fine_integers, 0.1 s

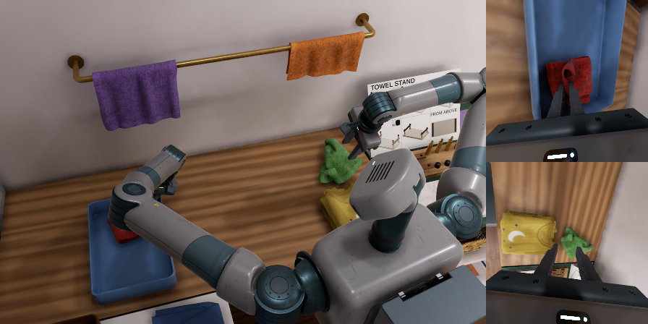R 484 -249 1071, 34 -6 -94, 93 -16 34, 46. L 694 420 842, -1 54 -84, -1 84 54, 11. Base. Camera -296 489 2099, 62 -29 -73, -42 -91 0
48388,-24852,107134,21825,18439,3283,4602,69388,41993,84168,242,-30083,-8876,1072,0,0,0

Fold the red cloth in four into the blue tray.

48395,-24865,107122,21825,18440,3282,4602,69347,42302,84415,243,-30087,-8864,2972,2,2,-1
